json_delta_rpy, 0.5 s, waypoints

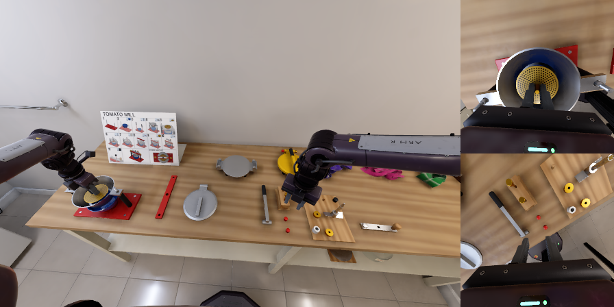R 454 -202 177, 0 0 -100, -49 -87 0, 34. L 475 619 124, 0 0 -100, -25 -97 0, 11. Base. Head 4 45. Camera 139 9 736, 71 5 -71, 7 -100 0

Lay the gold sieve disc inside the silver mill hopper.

{"right": {"position": {"x": -0.6, "y": -0.1, "z": 0.4}}, "left": {"position": {"x": -0.6, "y": -0.6, "z": -6.1}, "rotation": {"roll": 0.1, "pitch": -0.1, "yaw": 0.0}, "grip": 0.00}, "base": {"forward": 0.1, "left": -0.2, "turn_left": 0.0}}
